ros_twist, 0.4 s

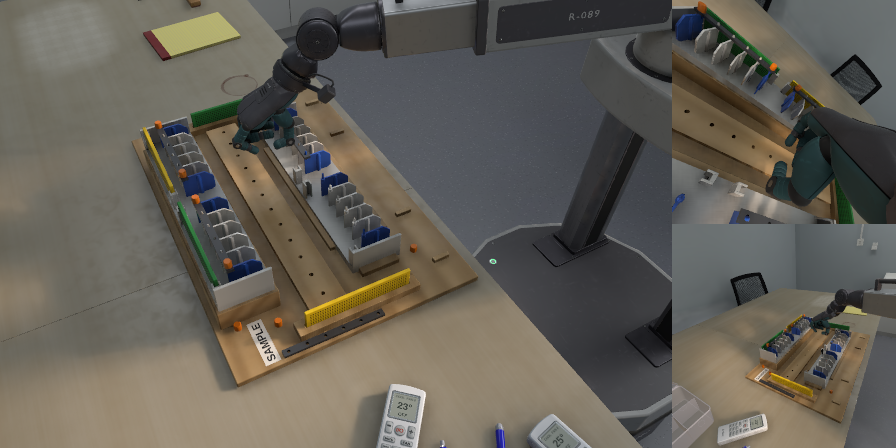R 692 -265 98, -3 -3 -100, 99 -15 -3, 10, tips 18 27 104, 18 68 105, 7 37 87, -9 32 79, -18 33 70. Base. Camera 949 524 774, -31 -62 -73, -89 46 -1

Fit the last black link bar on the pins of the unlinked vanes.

twist: {linear: {x: 0.050, y: 0.261, z: 0.002}, angular: {x: -0.34, y: 0.15, z: -0.26}}
gripper: {position: 0.010}
thumb: {thumb_x: 0.000, thumb_y: 0.000, thumb_z: 0.000}
index: {index_x: 0.000, index_y: 0.000, index_z: 0.000}
middle: {middle_x: 0.000, middle_y: 0.000, middle_z: 0.000}
ring: {ring_x: 0.000, ring_y: 0.000, ring_z: 0.000}
little: {little_x: 0.000, little_y: 0.000, little_z: 0.000}
cmd_vel: {linear: {x: 0.000, y: 0.000}, angular: {z: 0.000}}
